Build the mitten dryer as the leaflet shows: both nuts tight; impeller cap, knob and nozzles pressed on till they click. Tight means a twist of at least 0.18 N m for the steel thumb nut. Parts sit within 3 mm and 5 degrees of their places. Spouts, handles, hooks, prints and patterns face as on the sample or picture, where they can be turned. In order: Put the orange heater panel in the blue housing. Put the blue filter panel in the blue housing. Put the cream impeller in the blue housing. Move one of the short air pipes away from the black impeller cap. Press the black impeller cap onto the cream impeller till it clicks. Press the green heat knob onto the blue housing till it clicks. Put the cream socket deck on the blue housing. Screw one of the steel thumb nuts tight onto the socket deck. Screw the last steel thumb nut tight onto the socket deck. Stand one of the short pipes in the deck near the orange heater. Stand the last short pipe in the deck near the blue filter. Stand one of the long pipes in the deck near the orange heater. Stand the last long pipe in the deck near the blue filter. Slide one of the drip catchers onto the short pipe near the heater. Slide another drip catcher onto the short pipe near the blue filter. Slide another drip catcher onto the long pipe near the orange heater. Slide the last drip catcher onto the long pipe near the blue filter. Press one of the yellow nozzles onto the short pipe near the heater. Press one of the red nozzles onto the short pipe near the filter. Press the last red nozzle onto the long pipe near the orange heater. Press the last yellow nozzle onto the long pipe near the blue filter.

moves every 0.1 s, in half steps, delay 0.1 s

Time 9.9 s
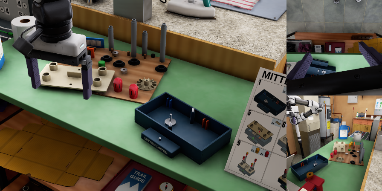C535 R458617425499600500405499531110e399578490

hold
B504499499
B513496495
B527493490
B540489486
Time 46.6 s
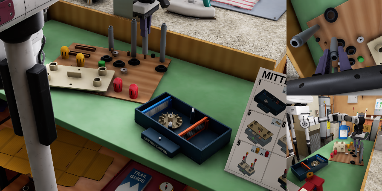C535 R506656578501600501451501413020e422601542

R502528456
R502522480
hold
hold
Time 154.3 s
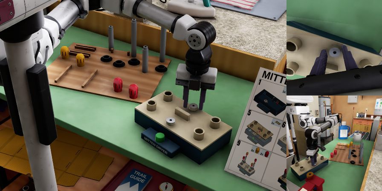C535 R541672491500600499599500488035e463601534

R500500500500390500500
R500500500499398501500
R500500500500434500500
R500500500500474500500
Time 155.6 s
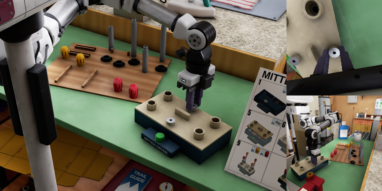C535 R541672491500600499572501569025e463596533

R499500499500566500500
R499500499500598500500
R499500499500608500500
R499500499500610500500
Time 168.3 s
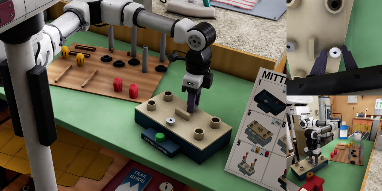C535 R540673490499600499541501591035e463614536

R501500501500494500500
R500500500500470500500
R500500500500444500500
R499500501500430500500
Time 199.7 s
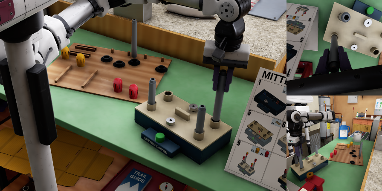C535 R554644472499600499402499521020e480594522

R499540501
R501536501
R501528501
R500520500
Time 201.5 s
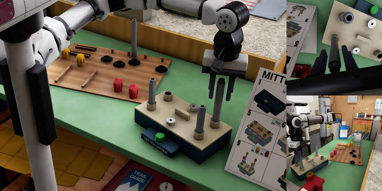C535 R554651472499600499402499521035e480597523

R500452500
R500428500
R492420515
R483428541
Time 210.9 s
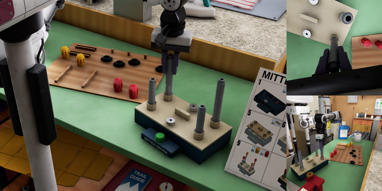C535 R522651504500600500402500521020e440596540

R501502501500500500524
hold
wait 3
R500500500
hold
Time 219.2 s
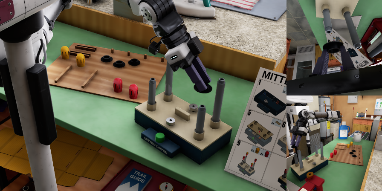C535 R542636460555580475540500592028e447597539

R499518499
hold
R500500500
hold
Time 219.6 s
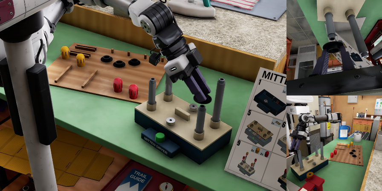C535 R542641459555579474541501591028e447599539

R501506501501500501500
R503520500503500503500
R503528500502500504500
R503530500
R501528501
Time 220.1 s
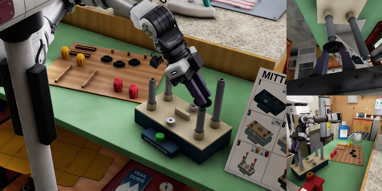C535 R543645459554580475541500591028e449600539

R499526501
R500532500
R501542501
R501556501
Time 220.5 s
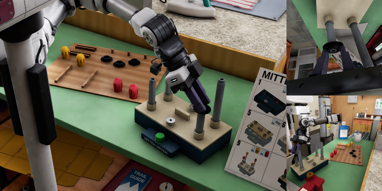C535 R543651459554581475541501591028e449602539

R500566503
R500564500
R500550500
R501530501
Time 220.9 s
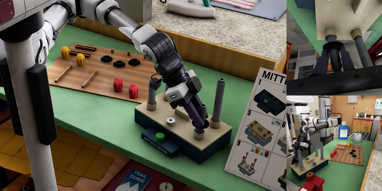C535 R543663459554581475541501591028e450609540

R501512501
hold
hold
R501502501503500500516
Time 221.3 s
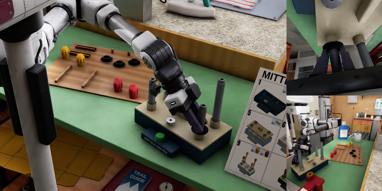C535 R543667459554580475541501591028e451611540

hold
hold
hold
hold
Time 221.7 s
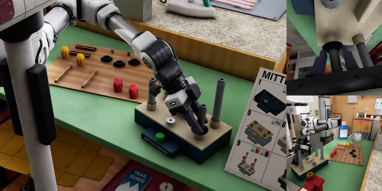C535 R543667459554581476541500591044e451611540

hold
R495494503
R489482506e481494507
R479462511e471486506
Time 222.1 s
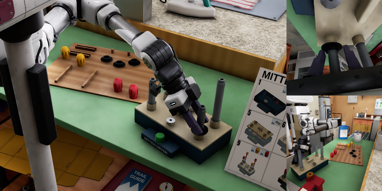C535 R543667460554581476541500591044e451611540

R471440515
R470420516499496501500
R481404512500492503500
R491396510499486504500
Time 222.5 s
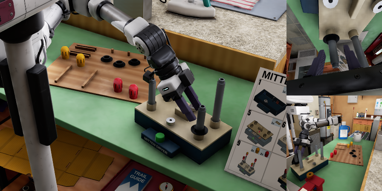C535 R538655462554581476540500592044e443605541

R495394514500482506500
R489404536500478506500
R480426565500476506500
R473452591500476506500
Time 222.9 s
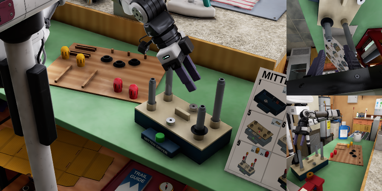C535 R535634466553583483529501596044e439592539

R467478604502478504500
R466496608502478504500
R464508607502478504500
R464512607500476503500
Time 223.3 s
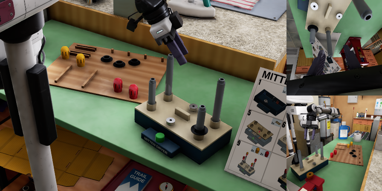C535 R529628486553585492512501599044e423592539

R463514609501476501500
R464514610503476503500
R466514608503476503500
R464514607501476501500
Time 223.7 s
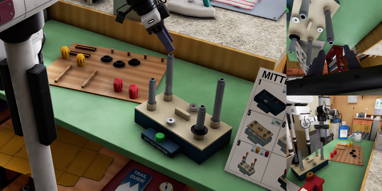C535 R521630508552585502496501600044e407596539

R464512607503476500500
R463512606503476500500
R464514607501476499500
R463514609501478499500
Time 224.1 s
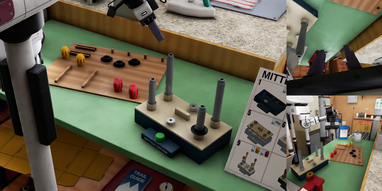C535 R514633531551586512479499598044e396599536

R463514609501478499500
R464514607503476497500
R463514606503476497500
R464522604503476497500
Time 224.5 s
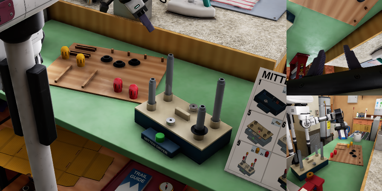C535 R506636553549585520463499593044e389603534

R467534601504478496500
R470552591504478496500
R474568578504478496500
R478584561502478494500
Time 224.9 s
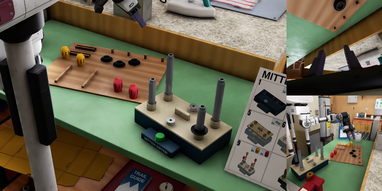C535 R500642574548583530449499586044e385608533

R484598542504478493500e489560498
R492602525502482494500
R498602509501486496500
R500586503501492496500
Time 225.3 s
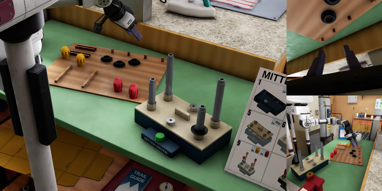C535 R496662584546580538436500577044e383620532

R500564500501496499500
R499536499
R501516499
hold
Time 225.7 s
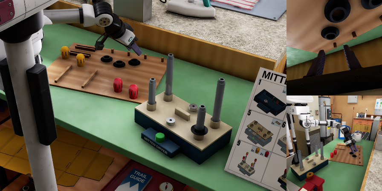C535 R496676585546579540433501574044e384627532

R500500500
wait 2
R500516500
R501534499
R501544499e501532496
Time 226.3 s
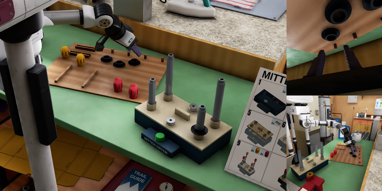C535 R496677585546579541433501574044e384628532

R500540500
R500526500
R500510500
hold
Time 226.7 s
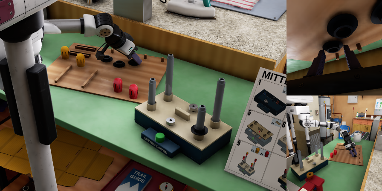C535 R496685585546579541433501574044e384633531

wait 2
R500500500500500500460
R500500500500500500460
R500500500500500500460
R500500500500500500463
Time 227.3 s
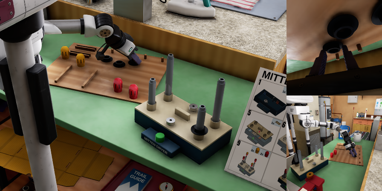C535 R496685585546579541433501574030e384633531

hold
R501490499
R501474499
R503450484500496500500
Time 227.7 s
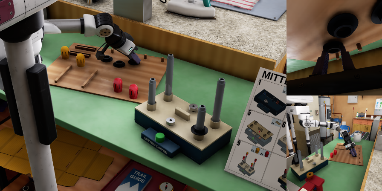C535 R496684584546579541433501574028e384633531

R505432461497490500500
R509426439497484503500
R512432420497478503500
R516440410497476503500
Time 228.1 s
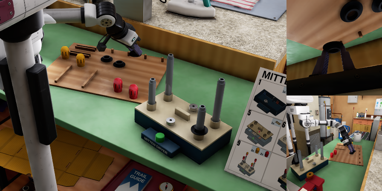C535 R497670575541580543427501568028e384626532

R517446405496476502500e532472518
R517452403497476500500
R517454400499476501500
R517454400499476501500
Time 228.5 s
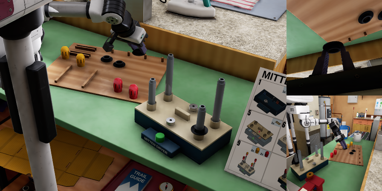C535 R501659555532581549416501555028e390619536

R518454401499476501500
R517456400499476501500
R517454400501476501500e597428514
R517452400501476501500e602386497
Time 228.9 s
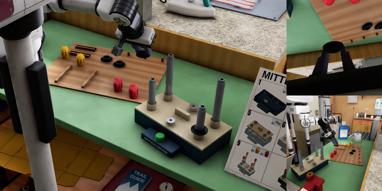C535 R504650534523581553408500539028e406610541

R517452400501476501500e605380484
R517454400500476500500e612410479
R518460398501476499500
R518470398503478500500
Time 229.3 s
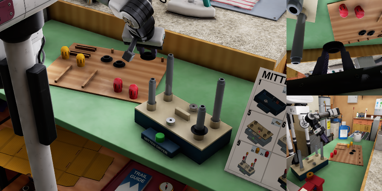C535 R507640513513580558403499523028e428589539

R517486400503480500500
R514506421503486500500
R509524454
R503524481
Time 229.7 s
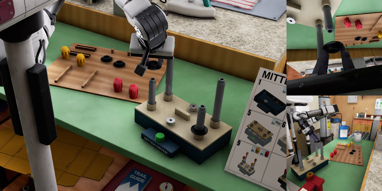C535 R510638495506578562401499511028e452582532

R500514494
hold
hold
R500502500
R499514499497500500500
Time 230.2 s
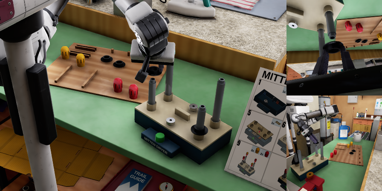C535 R510641494506579562401499511028e455582531

R497526497
R497530500497500500500
R497528500
R499526499
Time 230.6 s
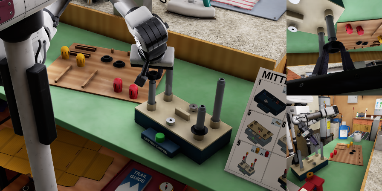C535 R510645494506579560401499511028e456584532

R501528499
R500536500
R500548500
R500562500e515504495
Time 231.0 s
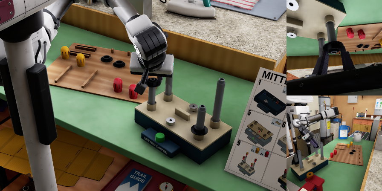C535 R509652494506580560401499511028e457587532

R500568500e519498490
R500556500
R499540499
R499522499
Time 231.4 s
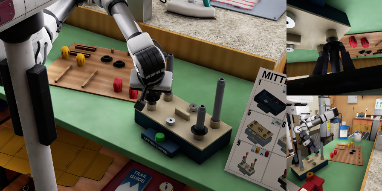C535 R510664494506579560401499511028e461588531

hold
hold
hold
R500502500500500500516
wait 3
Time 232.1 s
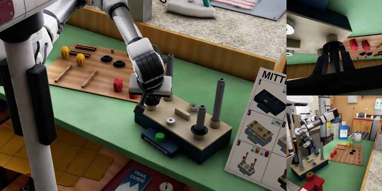C535 R509667494506579561401499511028e462590531

hold
hold
R501494496
R499482486
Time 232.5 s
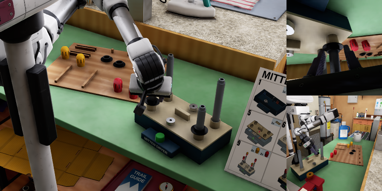C535 R509667494506579560401499511044e462590531

R498460475
R496436465
R493420478
R491414508
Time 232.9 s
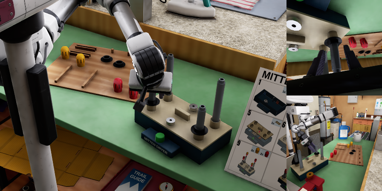C535 R509659489506580560401499511044e464586529

R483434546
R475472582e397502537
R469508604
R469524611
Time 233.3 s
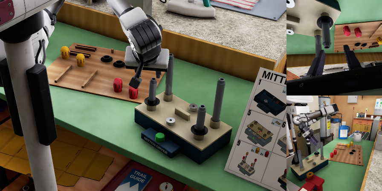C535 R506646496506580560401499511044e449581532

R467530610
R467532607501500499500
R468532605
R468532605
